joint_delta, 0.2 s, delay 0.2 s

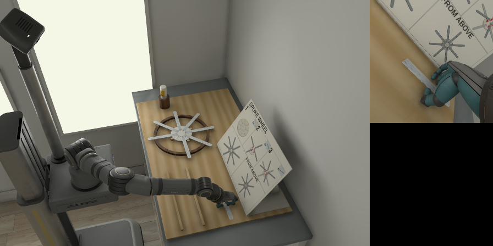R joints 62 79 68 62 -64 39 -8, 618 -252 9, 0 0 -100, 100 2 0, 15, tips 14 20 91, 14 59 91, 5 36 63. Torso joints 520. Base. Camera 262 -1071 1330, 16 71 -69, 97 -23 -2

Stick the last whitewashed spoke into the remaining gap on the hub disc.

R499501500499500500499492t501505500i501493500m500500500 B500500500
